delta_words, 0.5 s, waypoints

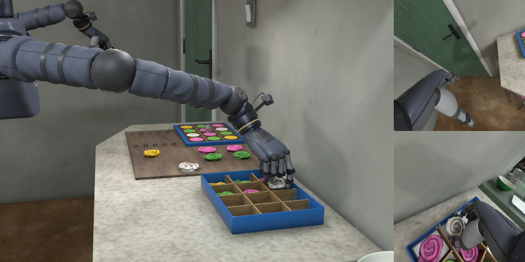R 195 390 1072, 15 98 12, 63 -1 -78, 32, tips 15 14 125, 15 78 125, 6 45 63, -10 43 56, -22 42 51. L -391 171 1908, 0 100 0, -68 0 -73, 96, tips 15 12 123, 21 -106 124, 4 -106 125, -13 -107 122, -28 -104 102. Base. Camera 436, 0 24 97, 100 0 0

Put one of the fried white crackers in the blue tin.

R down 1 tipaway 0 open 10t500493500i500507500m500499505r500499503l500498504 L right 0
